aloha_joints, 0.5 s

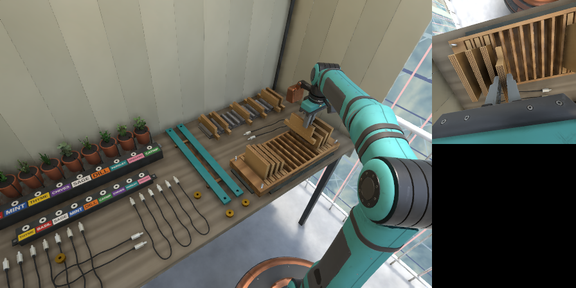R joints 27 -1 103 0 77 -40, 580 -263 138, 0 0 -100, -23 97 0, 13. Base. Camera -26 397 805, 66 -27 -70, -36 -93 3
[0.468, -0.017, 1.804, 0.001, 1.350, -0.702, 0.12, 0.000, 0.000, 0.000]

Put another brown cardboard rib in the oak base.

[0.510, -0.046, 1.888, -0.004, 1.300, -0.742, 0.10, 0.000, 0.000, 0.000]
